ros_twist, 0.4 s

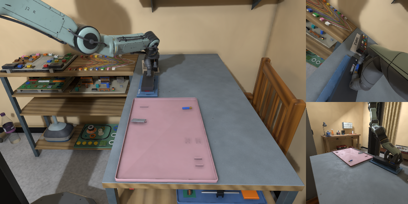R 649 465 852, 0 1 -100, 28 96 1, 23, tips 22 27 129, 22 85 131, 8 53 80, -13 49 71. Camera 433 -659 1359, 17 84 -52, 98 -22 -3

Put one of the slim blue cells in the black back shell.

twist: {linear: {x: 0.001, y: 0.000, z: -0.002}, angular: {x: 0.00, y: 0.00, z: 0.00}}
gripper: {position: 0.022}
thumb: {thumb_x: -0.002, thumb_y: -0.009, thumb_z: 0.002}
index: {index_x: 0.000, index_y: 0.009, index_z: 0.002}
middle: {middle_x: 0.000, middle_y: 0.000, middle_z: 0.000}
ring: {ring_x: 0.000, ring_y: -0.001, ring_z: 0.000}
